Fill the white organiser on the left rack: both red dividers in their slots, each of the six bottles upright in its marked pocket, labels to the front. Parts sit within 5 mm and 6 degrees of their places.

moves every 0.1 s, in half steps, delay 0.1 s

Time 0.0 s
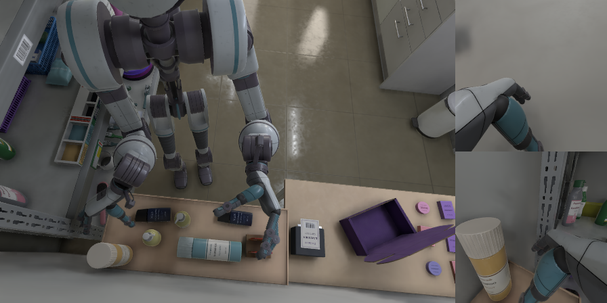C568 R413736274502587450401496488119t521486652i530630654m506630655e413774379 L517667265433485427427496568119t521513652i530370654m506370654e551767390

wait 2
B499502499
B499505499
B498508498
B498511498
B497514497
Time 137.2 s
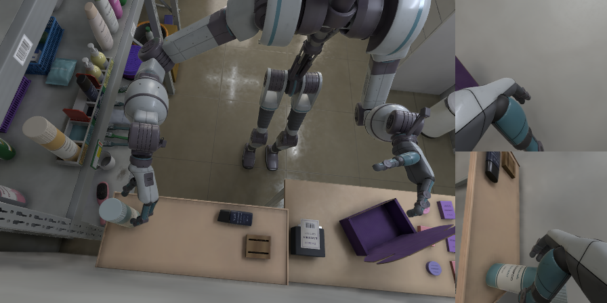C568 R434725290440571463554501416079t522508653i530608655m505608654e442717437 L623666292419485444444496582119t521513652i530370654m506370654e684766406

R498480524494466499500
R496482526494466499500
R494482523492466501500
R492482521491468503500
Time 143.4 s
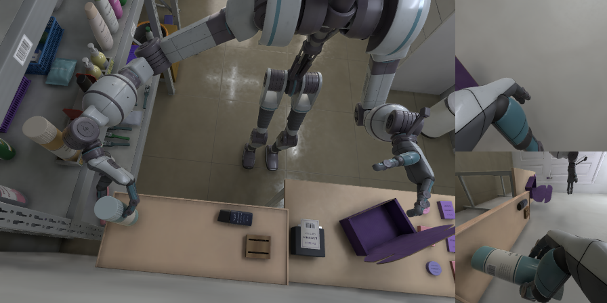C568 R423717286487551415599500484056t523519653i530596655m506595654e439714434 L622666292419485444444496582119t521513652i530370654m506370654e684766406

hold
hold
hold
hold
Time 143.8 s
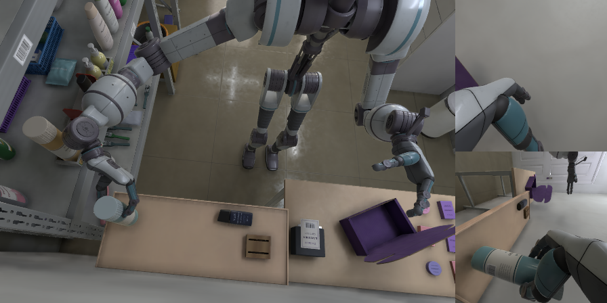C568 R423717286487551415599499484056t523520653i530596655m506595654e439714434 L622666292419485444444496582119t521513652i530370654m506370654e684766406

hold
R502496502
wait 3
R501488516
R500476535498502500500t499529494
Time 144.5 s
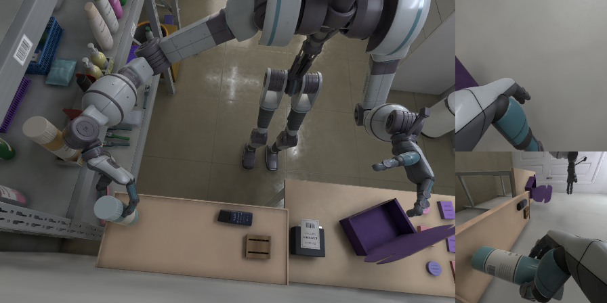C568 R423717286487551415599499484056t523520653i530596655m506595654e439714434 L622666292419485444444496582119t521513652i530370654m506370654e684766406

R496464556494508501500
R491456574492516501500
R487450587490522500500e524528583
R483444595488524500500e530532584
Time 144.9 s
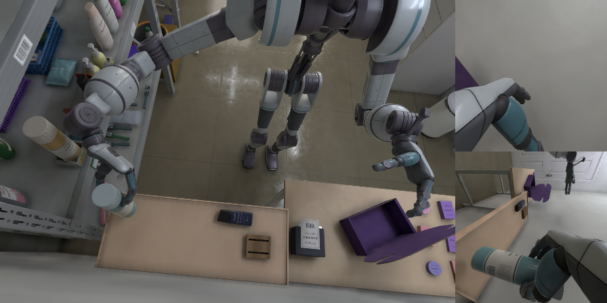C568 R422711295482548414598499479056t523519653i530596655m506595654e441716444 L622666292419485444444496583119t521513652i530370654m506370654e684766406

R479446598490524500500e535534579
R475450597492524501500e536532571
R471448594494524501500e534526563
R467452594496524499500e530520558
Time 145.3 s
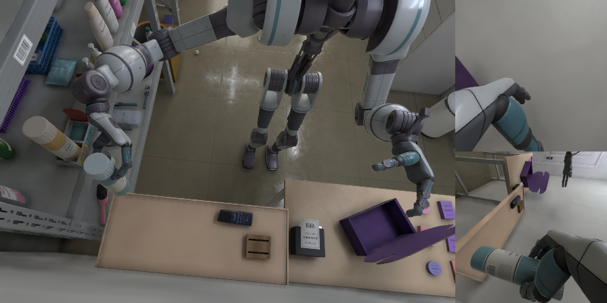C568 R417700315467542416593497462056t523519653i530596655m506595655e448723460 L622666292419485444444496583119t521513652i530370654m506370654e684766406

R459458592498524498500e525512553
R453458591500524498500
R444464588504524499500
R437470582506524499500
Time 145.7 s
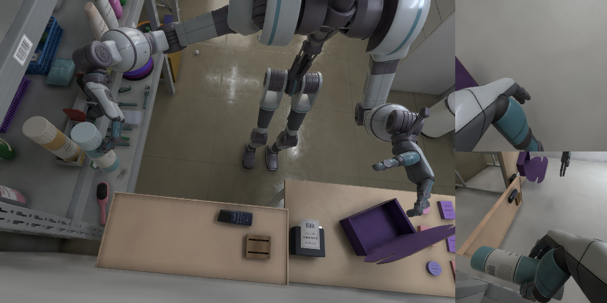C568 R408691334453541422585496447056t523519653i530596655m506595655e453725471 L622666292419485444444497583119t521513652i530370654m506370654e684766406

R430476575508522499500
R427480566510520500500
R428486552508518499500
R430490540508516499500
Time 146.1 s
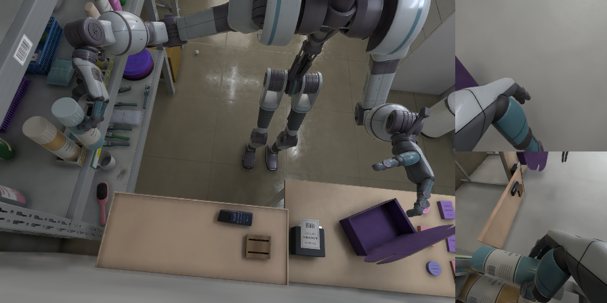C568 R394686350443546432576499435056t523520653i530596655m506595655e453723477 L622666292419485444444496582119t521513652i530370654m506370654e684766406

R436496531506512501500
R443498523504508501500e487480504
R454500516
R468498509
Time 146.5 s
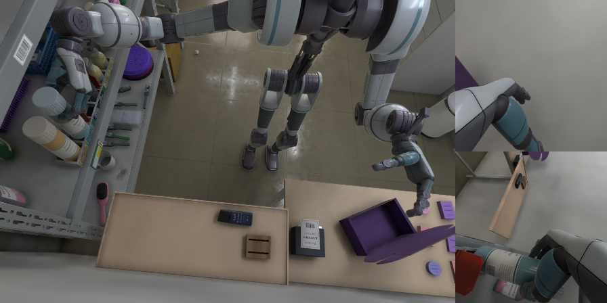C568 R380685358437548439570501429056t523519653i530596655m506595655e451719478 L622666292419485444444496582119t521513652i530370654m506370654e684766406

R485498505
R496498501
hold
hold
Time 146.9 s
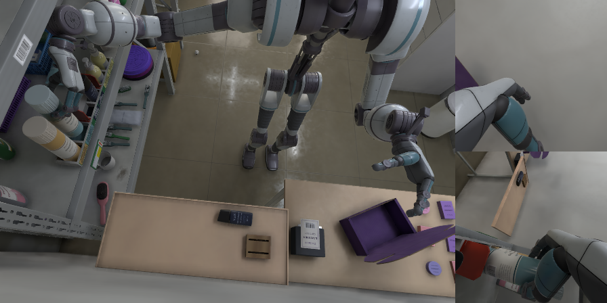C568 R375686359437549439570502429056t523520653i530596655m506595655e450718477 L622666292419485444443496582119t521513652i530370654m506370654e684766406

hold
R502496500
hold
hold
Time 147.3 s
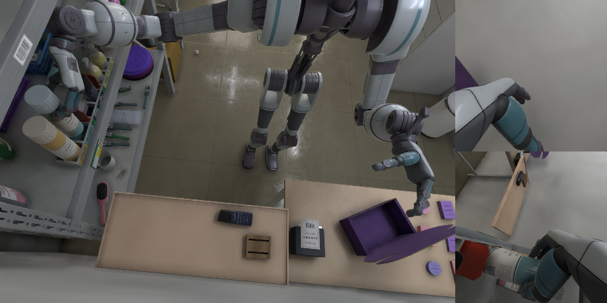C568 R375686359437549439570502428056t523520653i530596655m506595655e449718477 L622666292419485444444496582119t521513652i530370654m506370654e684766406

hold
hold
R502494500
hold
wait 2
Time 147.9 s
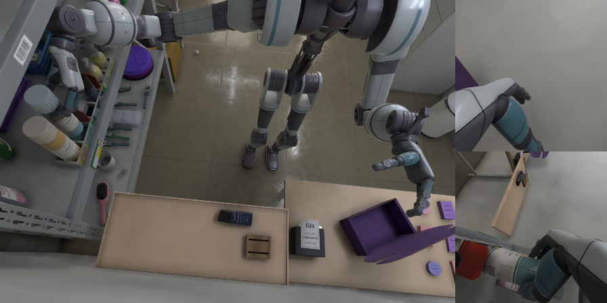C568 R375685359437549439570502428056t523520653i530596655m506595655e449718477 L622666292419485444443496582119t521513652i530370654m506370654e684766406

hold
R502502500500502500500
R502506500500504500500
R502510500
R502508500500502500500
R502510500498502500500
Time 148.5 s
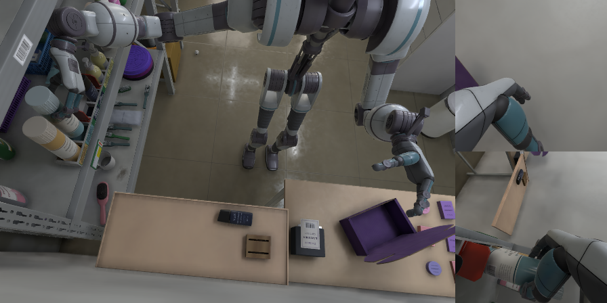C568 R375687359436549441569502427056t523520653i530596655m506595655e450718477 L622666292419485444443496582119t521513652i530370654m506370654e684766406

R502510500
R502510502
R502508500500500500500
R502508500
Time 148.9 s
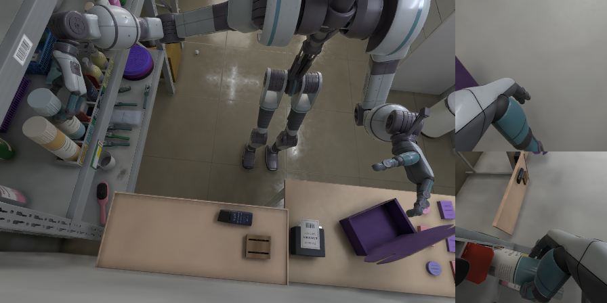C568 R375689359436549441568501427056t523520653i530596655m506595655e451720478 L622666292419485444443496582119t521513652i530370654m506370654e684766406

R502508500
R502508502
R502510500
R502510500
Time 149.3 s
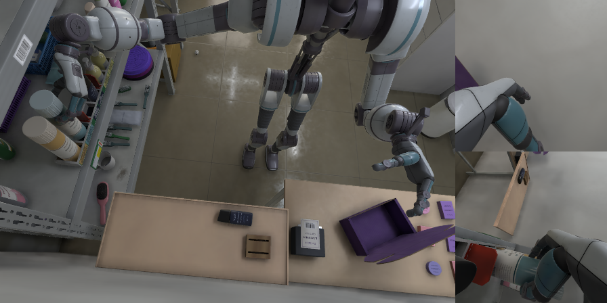C568 R375692359436549441568501427056t523520653i530596655m506595655e452721478 L622666292419485444443496582119t521513652i530370654m506370654e684766406

R502510500
R502510502
R502510502
R502508500
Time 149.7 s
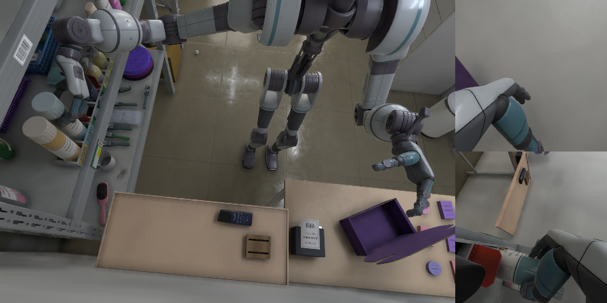C568 R375695359436549441568501427056t523520653i530596655m506595655e453722478 L622666292419485444443496582119t521513652i530370654m506370654e684766406

R502506500
R502504500
R500496500
R500496500
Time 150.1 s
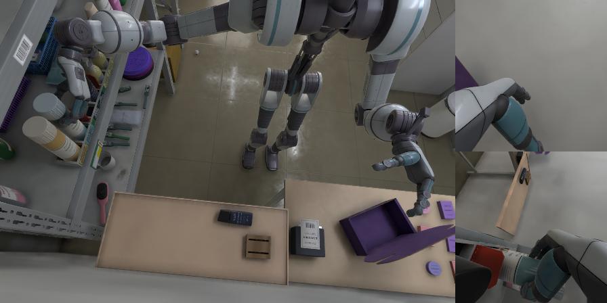C568 R376696359436548441568501427056t521520653i530596655m506595655e454723478 L623666292419485444443496582119t521513652i530370654m506370654e684766406

hold
hold
hold
hold
R500498500t501521497i499486498m500492498
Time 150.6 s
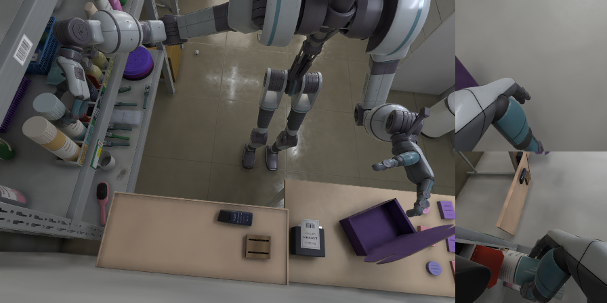C568 R375696359436549441568501427056t522520653i530596655m506595655e454723478 L622666292419485444443496582119t521513652i530370654m506370654e684766406

Rt500506500i500496500m500498500
Rt500499500i500501500m500501500
hold
Rt499501500i500501500m500501500
Rt499501500i500501500m500501500
